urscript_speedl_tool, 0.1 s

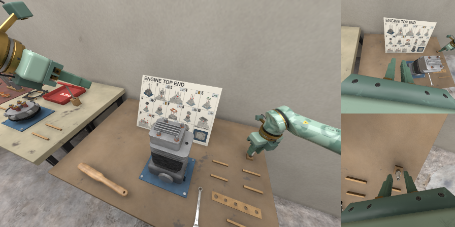R 379 511 319, 1 100 2, 98 -1 17, 31. L -235 163 312, 40 70 58, 82 0 -57, 15. Base. Head 0 41. Camera 568, 0 66 75, 100 0 0

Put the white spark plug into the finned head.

speedl(in_tool([0.004, 0.003, 0.016, 0.00, 0.00, 0.00]), a=5) # right
rq_move(184) # right
speedl(in_tool([0.000, 0.000, 0.000, 0.00, 0.00, 0.00]), a=5) # left
rq_move(220) # left
set_base([0.000, 0.000, 0.00])
set_head([0.00, 0.00])
